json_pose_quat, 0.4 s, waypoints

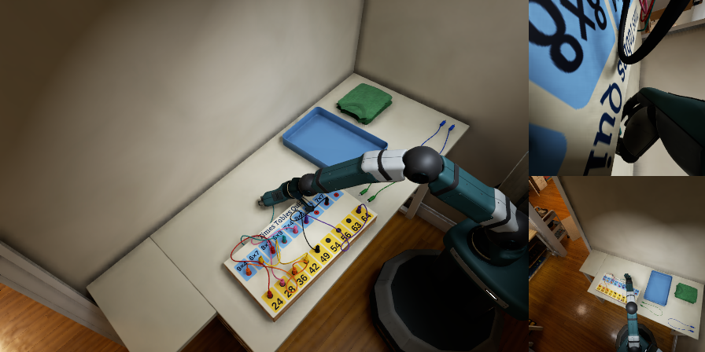R 550 -547 1, -9 -59 -81, 99 -15 1, 2, tips 18 34 105, 18 59 107, 6 43 69. Base. Camera 826 134 1098, -22 -57 -79, -89 46 -8
{"arm": {"position": [0.550, -0.547, 0.001], "rotation": [0.205, 0.722, 0.617, -0.235], "gripper": 0.002, "thumb": [0.018, 0.034, 0.105], "index": [0.018, 0.059, 0.107], "middle": [0.006, 0.043, 0.069]}, "base": [0.000, 0.000, 0.000]}

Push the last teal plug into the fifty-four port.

{"arm": {"position": [0.550, -0.547, 0.003], "rotation": [0.202, 0.723, 0.617, -0.235], "gripper": 0.000, "thumb": [0.020, 0.051, 0.096], "index": [0.021, 0.043, 0.098], "middle": [0.006, 0.043, 0.065]}, "base": [0.000, 0.000, 0.001]}
